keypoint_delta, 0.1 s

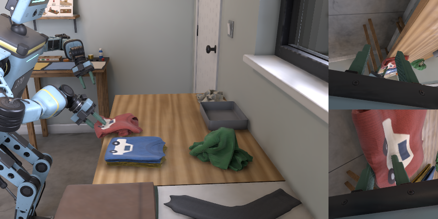R -287 578 1302, 70 71 4, 71 -71 3, 32. L -423 506 1711, 37 75 -55, 91 -41 6, 49. Base. Camera 602, 0 36 93, 100 0 0

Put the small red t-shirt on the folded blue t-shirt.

R494497499495504501502498501 L500500500
